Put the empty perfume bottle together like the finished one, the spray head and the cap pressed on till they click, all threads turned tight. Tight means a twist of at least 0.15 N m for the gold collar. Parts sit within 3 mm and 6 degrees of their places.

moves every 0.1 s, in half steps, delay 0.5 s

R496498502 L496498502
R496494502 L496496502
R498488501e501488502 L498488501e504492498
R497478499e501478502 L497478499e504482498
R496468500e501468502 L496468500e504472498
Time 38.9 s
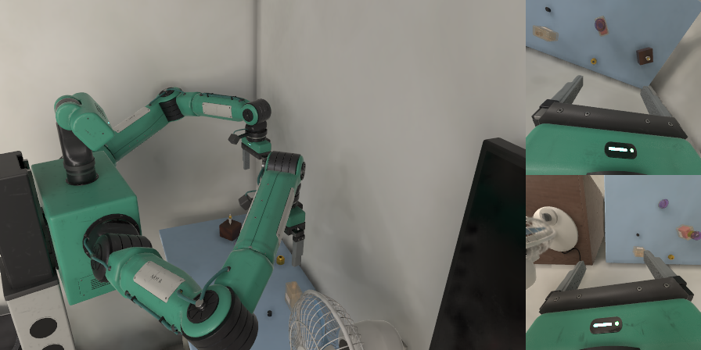C527 R514663464500600500448500585110e484636381 L496667572500600500447500585110e421624626

R496460500e501462502 L496462500e502466499
R496450502e502454504 L496452502e503458497
R496446502e502452505 L498448501e503456497
R498450501e502454504 L498448501e503458497
R498458501e501458502 L497456499e504462498
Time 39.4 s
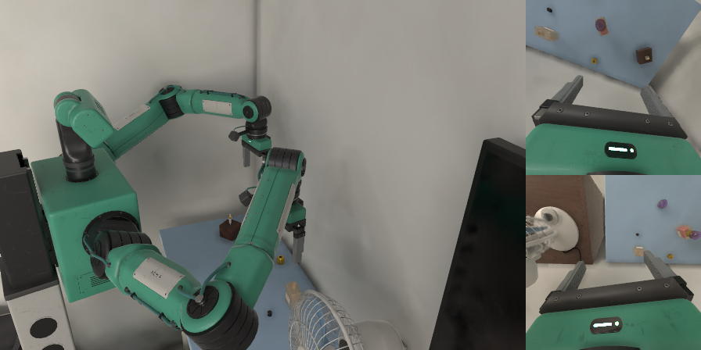C527 R514659464500600500448500585110e484632381 L496663572500600500447500585110e421621626

R496460500e503458501 L496460500e502462499
R496458500e503458501 L496460502e502460499
R496454502e501456502 L496456502e502460499
R496456502e502456504 L496456502e504462498
R496456502e501456502 L496456502e504460498
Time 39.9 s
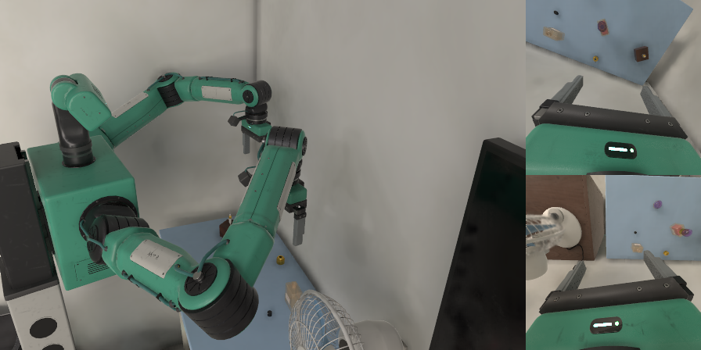C527 R514646464500600500448500585110e484620382 L496651572500600500447500585110e421609626

R497458499e501456502 L498458501e504460498
R497456499e501456502 L497456499e504460498
R496454502e503456503 L496454500e504460498
R496452502e503452503 L496452500e502456499
R496454502e501452502 L496456502e504456498
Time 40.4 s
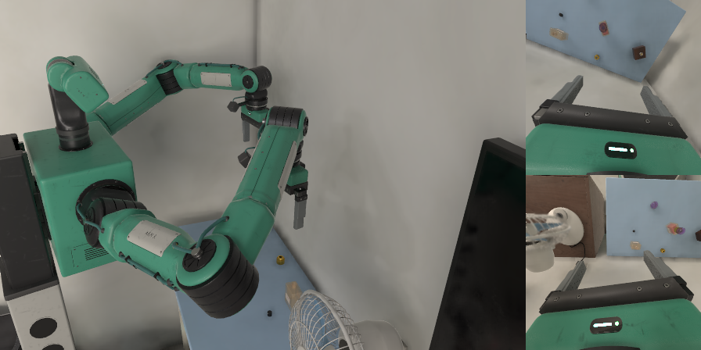C527 R514635464500600500448500585110e484609382 L496640572500600500447500585110e420598626

R496454500e501454502 L496456502e504458498
R496452500e501454502 L496452502e504458498
R496452502e502454504 L496452500e503458497
R496458502e502458504 L497460499e504462498
R496458502e501458502 L498460501e504462498
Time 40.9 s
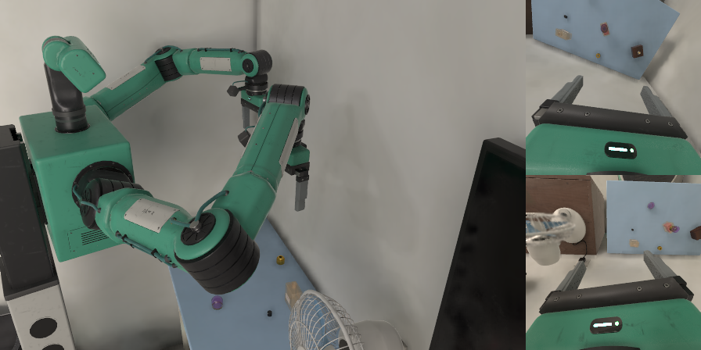C527 R514623464500600500448500585110e484597381 L496628572500600500447500585110e421586626

R497458499e501458502 L496458502e504462498
R497456499e501456502 L496456502e502460499
R496460500e503458501 L496460500e502462499
R496466502e503460501 L496466500e504464500
R496476502e503468501 L496476502e504474500
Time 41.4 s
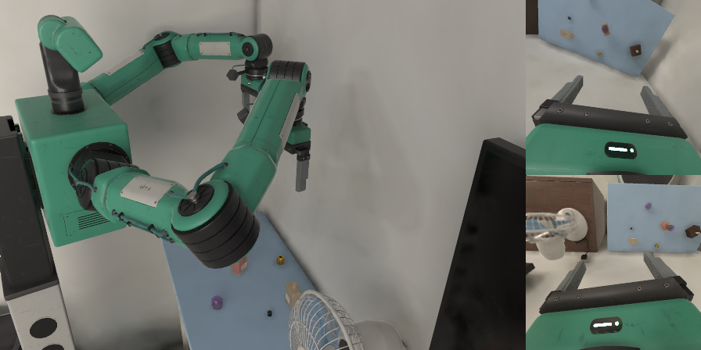C527 R514612464500600500448500585110e484586381 L496617572500600500447500585110e421575626

R496486502 L496488502e502486499
Le503498497
hold
hold
hold
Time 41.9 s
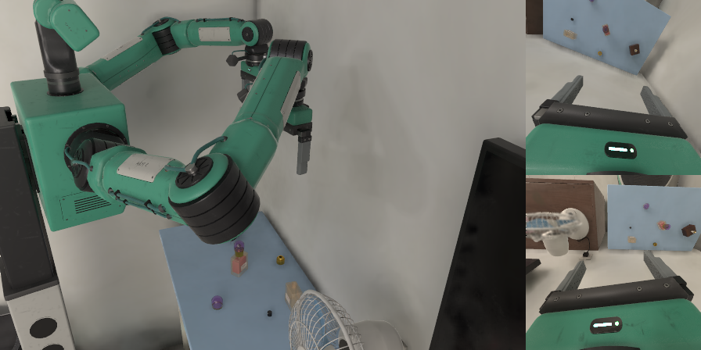C527 R514603464500600500448500585110e484576381 L496608572500600500447500585110e421565626

hold
R491510515500500500460 L496496502500498500462
R487522534499500498460e518494516
R479538557499500498460e533494531 L499496503499496498500
R474550575500500500460 L500496504499494498500
R469556590501500502463 L498496505500492500500
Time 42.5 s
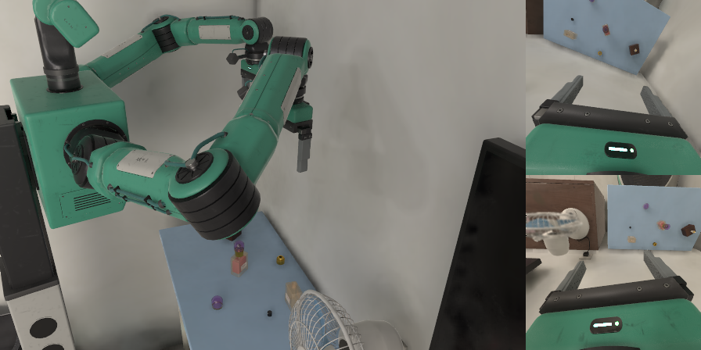C527 R514603464500600500448500585110e484576381 L496607572500600500447500585110e421564626

R467554595 L498494505500492500500
R464552598e543450584 L500492504500492500500
R464550598e542450591 L500492504500492500500
R465548600e544456601 L500492504500492500500
R466548602e544464610 L500490504500490500500
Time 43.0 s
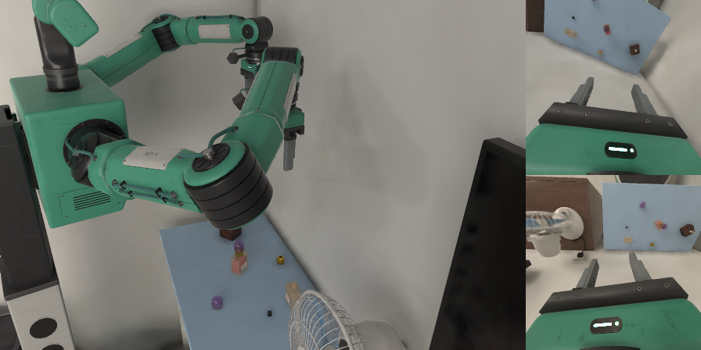C527 R510612477500600500448500585036e492571390 L497607573500600500444500583072e420564626

R467546604e540470618 L501490506500490500500
R466546602e535478620 L501490506500490500500
R464546603e530486624 L501488506499490498500
R466544602e525494627 L501490506499490498500
R466544602e520502626 L501488506500488500500
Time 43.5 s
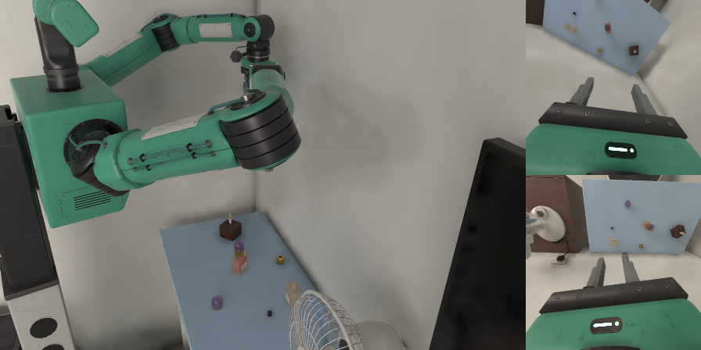C527 R502626503500600499448500585032e503559415 L498605574500600500438500578072e421563626

R466546602e514508627 L501488506500488500500
R467548599e506516624 L502490505500490500500
R468548601e502524624 L503490507500490500500
R469550599e497530619 L502490505500490500500
R469552599e491534615 L502488505500490500500
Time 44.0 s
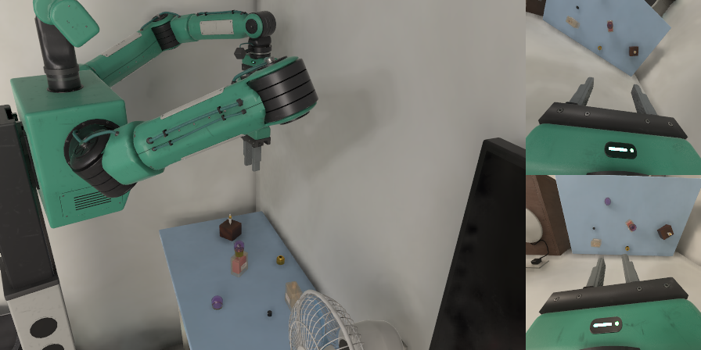C527 R494639530500600499448501585032e510556447 L499603575500600500431500572072e420561625

R470558596e487542610 L502490505500490500500
R471560593e483548606 L502490505502490499500
R472564591e479556603 L502490504502490499500
R472568586500500500500e474558596 L502492504499492498500
R474574581e472564591 L502492504499492498500
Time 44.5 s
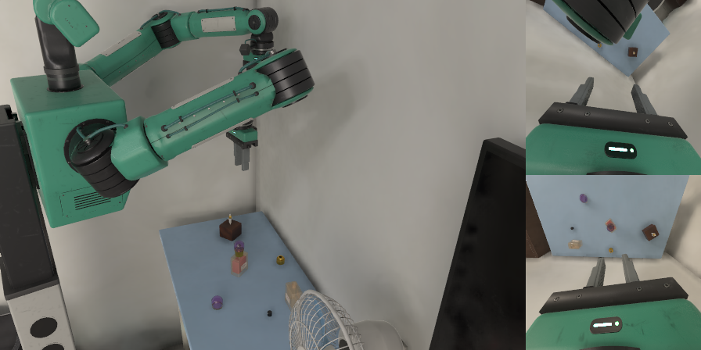C527 R486653557500600499448501585032e510562479 L500601577500600500424500565072e421560624

R477580578e469568583 L502494504500494500500
R480588570 L501494502500494500500
R485594561 L500498500
R487600551 L500498500500496500500
R491602539 L499502498
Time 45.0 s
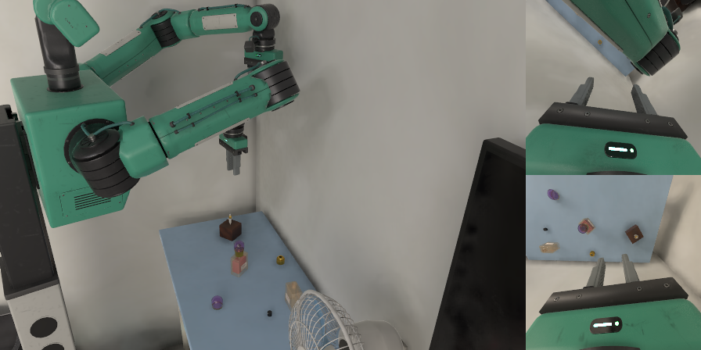C527 R478670581500600499447501585032e504576505 L502599579501600500419501558072e420559624

R494602527
R498592516504502498500e483588516 L498502496
R501572506e491576504
R504548498502500499500 L500500496
R504524498
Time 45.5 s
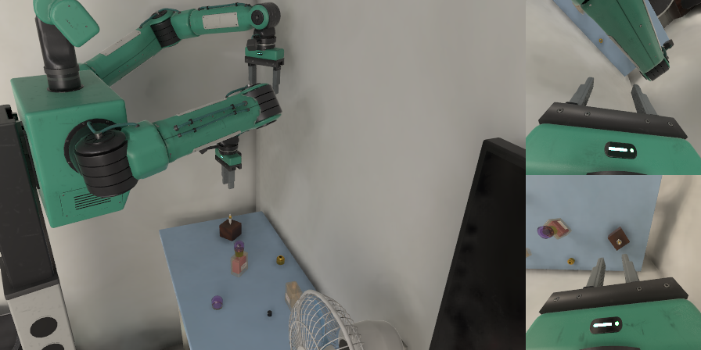C527 R473695598500600499447501585032e495597522 L502598580500600500416500554072e421559623

R501506497
hold
hold
hold
hold
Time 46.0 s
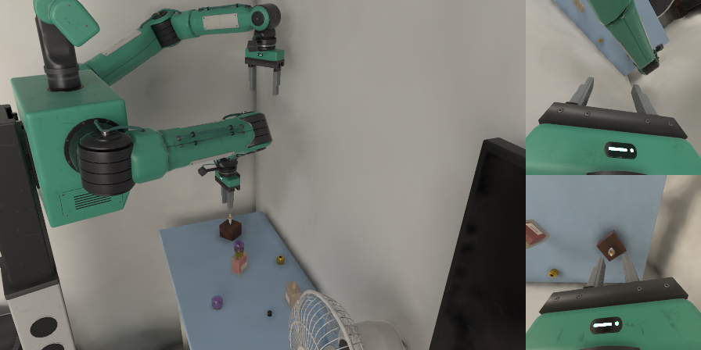C527 R473715601500600500448500585032e492612524 L502599580500600500416500554072e421560623

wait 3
R498496496 L496498495
hold
L498496495
hold
hold
R507512497
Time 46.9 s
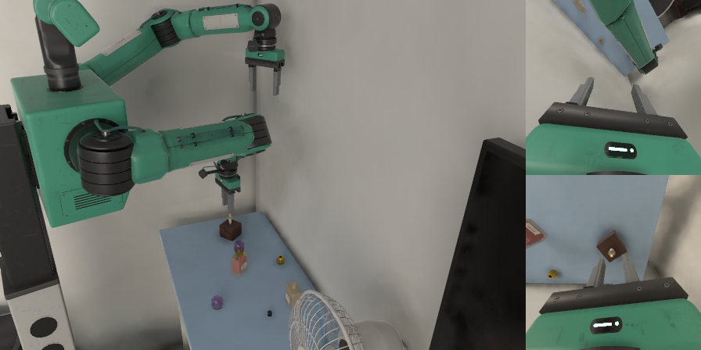C527 R473715601500600500448500585032e492612524 L502599580500600500416500554072e421560623

R512526497
R509540496
R503542497500500500491e491548500
R498536496
R499522498
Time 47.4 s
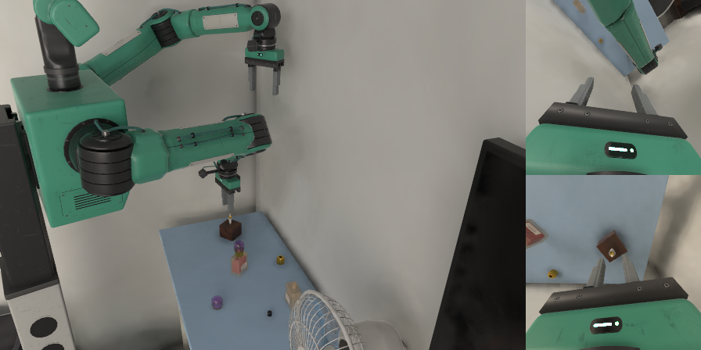C527 R473715601500600500448500585032e492612524 L502599579500600500416500554072e421559623

hold
hold
R498498496
R498500496500500500484
hold
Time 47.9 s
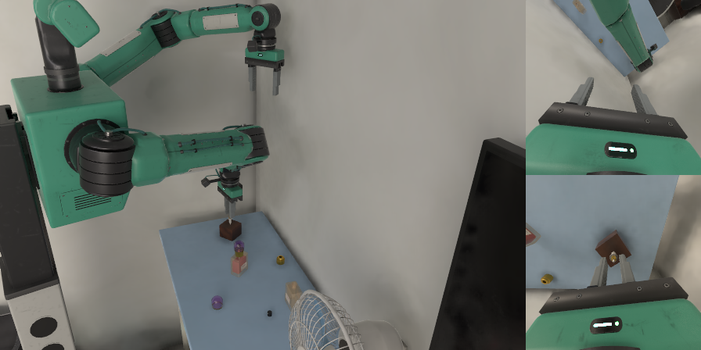C527 R474725600500600500447500585023e490621524 L502599579500600500416500554072e421560623

hold
hold
hold
hold
hold
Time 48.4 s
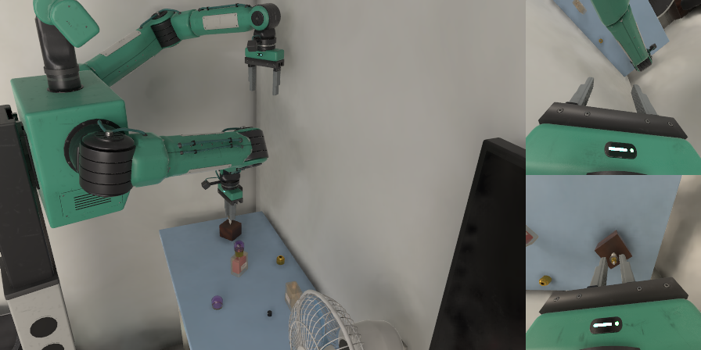C527 R475726600500600500447500585023e490621524 L502599579500600500416500554072e421560623

R499496498500500500497
hold
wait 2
R499482498
R499462498
R499438498
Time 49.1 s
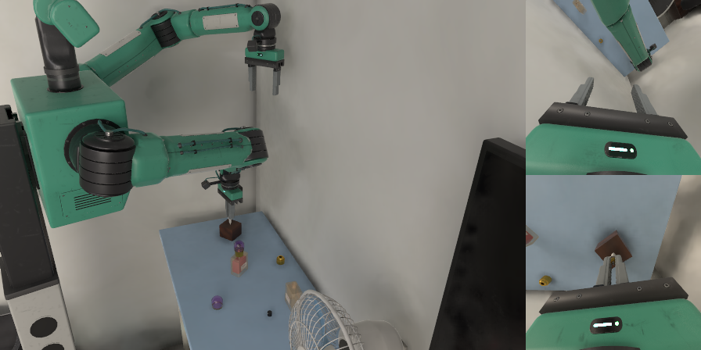C527 R475726601500600499447500585008e490621524 L502599579500600500416500554072e421560623

R499424494
R509424481
R519438463
R535450439
R547460418500500500500
R555468406
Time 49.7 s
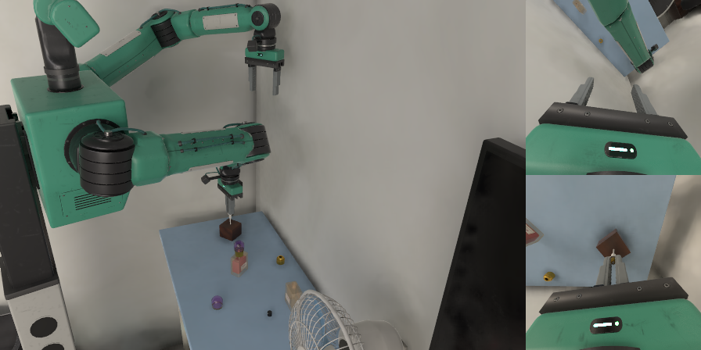C527 R475717601500600500448500585008e494613522 L502599579500600500416500554072e421560623

R556474404e549462417
R554478404
R554482404
R554484404
R556486404
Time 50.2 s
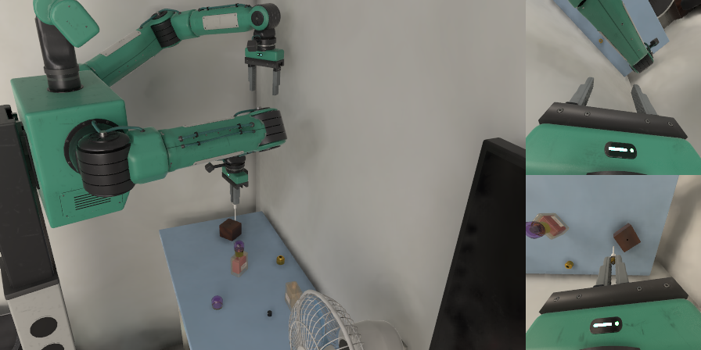C527 R483703586500600500448500585008e506601507 L502599580500600500416501554072e421560623

R555490402e525480406
R556490404e519482409
R554492404499500498500e515492409
R556492404e513514394
R554496404e507518392
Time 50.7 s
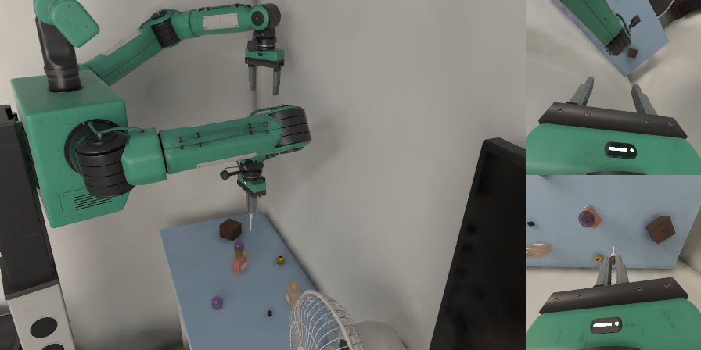C527 R498698561500600500447500585008e517593482 L502599579500600500416500554072e421560623

R556498404
R556500404e495518398
R555504406e490528397
R548510416
R539516430
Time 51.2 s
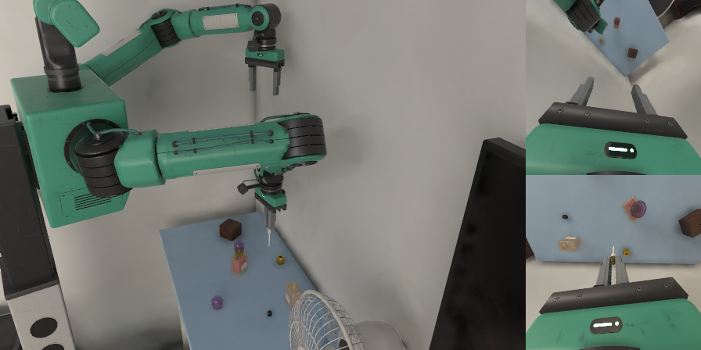C527 R513696536500600500447500585008e521592455 L502599579500600500416500554072e421560623

R523524457
R509526481
R501518497
hold
R496498502
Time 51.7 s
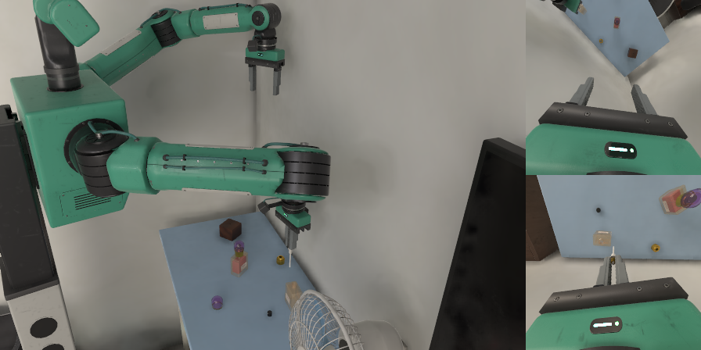C527 R527698511500600500447500585008e518596431 L502599579500600500416500554072e421559623

hold
hold
hold
hold
hold
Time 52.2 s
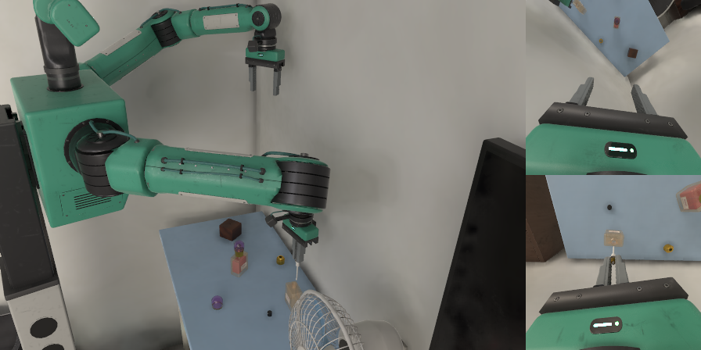C527 R530703507500600499447501585008e518598430 L502599579500600500416500554072e421559623

hold
R496496502
R495496502
hold
R496498502
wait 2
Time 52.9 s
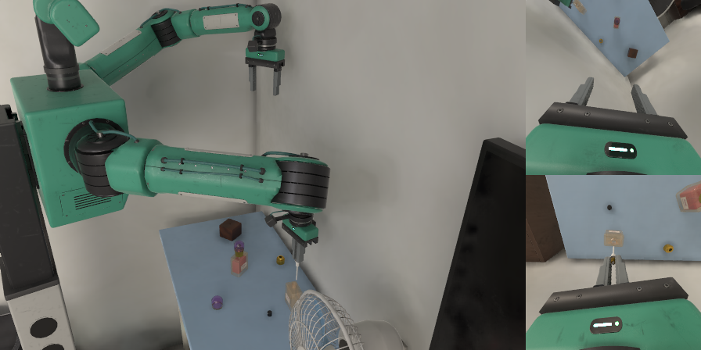C527 R529703507500600499447501585008e518598430 L502599579500600500416500554072e421559623

R492506497
R487518495502500499500
R489534496
R495546498e503536512 Le503504497
R498550501e502548514
R497550503e501544513
R497544503
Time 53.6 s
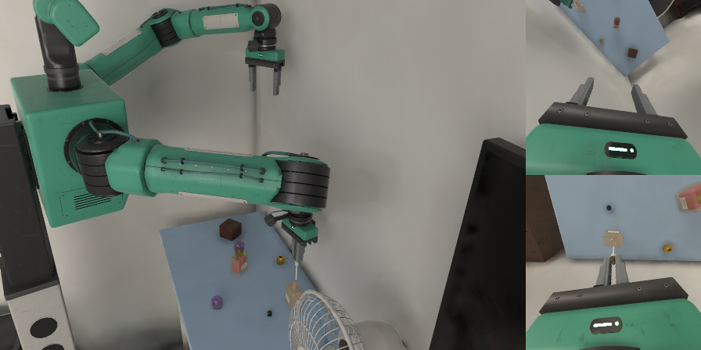C527 R528704507500600500447501585008e518599430 L502599579500600500416500554072e421559623

R496538502
R497530499
R497526499
R498518501
R496510502
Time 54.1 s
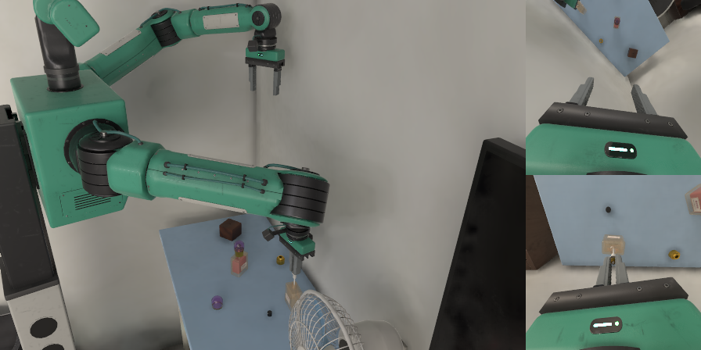C527 R528716507500600500447500585008e518609432 L503599579500600500416500554072e421559623

hold
hold
R498498501
hold
hold
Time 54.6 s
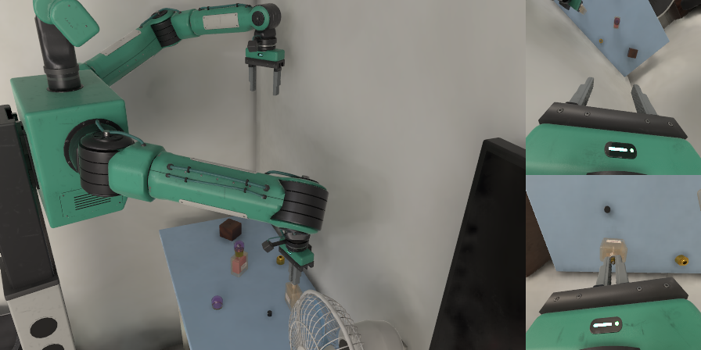C527 R528724507500600500447500585009e518612434 L502599579500600500416500554072e421559623

hold
R497498499500500500513
hold
hold
R496488502
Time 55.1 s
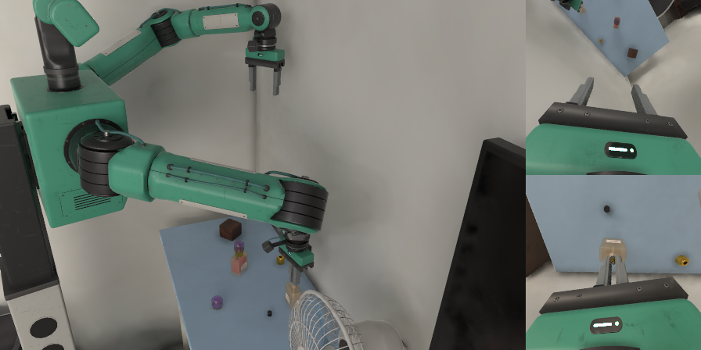C527 R528724507500600500447500585008e518612434 L502599579500600500416500554072e421559623

R496474502
R495462509
R494458522500500500529
R489468550
R484482579
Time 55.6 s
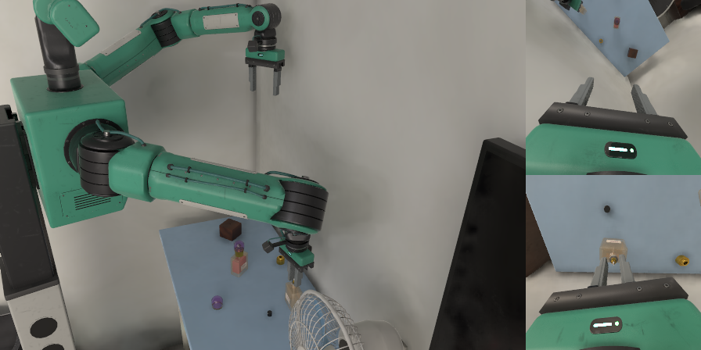C527 R528724507500600500447500585021e518612434 L502599579500600500416500554072e421559623

R483496597
R483506606e507518602
R481516606e502524608
R480522605500500500500e494530607
R481532602e487540604
